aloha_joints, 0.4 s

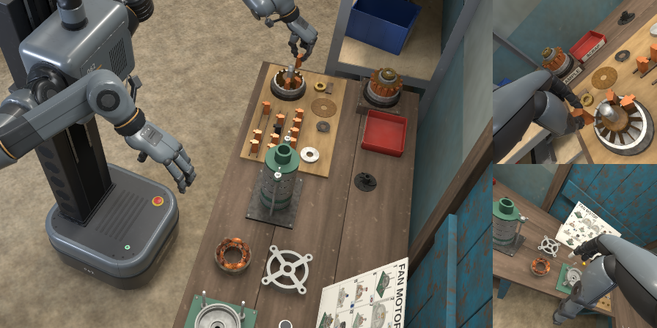R joints 39 101 0 128 97 -86 48, 479 -288 1184, 0 0 -100, 100 0 0, 96, tips 17 -13 122, 29 106 123, 6 107 125, -18 107 121. L joints 88 110 -106 115 76 -34 36, 547 470 932, 0 0 -100, -100 -6 0, 3, tips 16 -32 123, 24 -57 125, 6 -45 64, -13 -42 57. Torso joints 591. Base. Camera 879 -875 2143, -21 56 -80, 91 41 5
[1.531, 1.923, -1.850, 2.013, 1.331, -0.598, 0.631, 0.03, 0.016, -0.032, 0.123, 0.024, -0.057, 0.125, 0.006, -0.045, 0.064, -0.013, -0.042, 0.057, 0.675, 1.769, 0.001, 2.230, 1.684, -1.494, 0.841, 1.00, 0.017, -0.013, 0.122, 0.029, 0.106, 0.123, 0.006, 0.107, 0.125, -0.018, 0.107, 0.121, 0.591, 0.000, 0.000, 0.000]

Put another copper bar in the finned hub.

[1.517, 1.914, -1.856, 2.008, 1.316, -0.579, 0.642, 0.00, 0.018, -0.041, 0.121, 0.023, -0.048, 0.122, 0.006, -0.045, 0.063, -0.013, -0.042, 0.057, 0.678, 1.768, -0.002, 2.231, 1.684, -1.494, 0.841, 1.00, 0.017, -0.013, 0.122, 0.029, 0.106, 0.124, 0.006, 0.107, 0.125, -0.018, 0.107, 0.121, 0.591, 0.000, 0.000, 0.000]
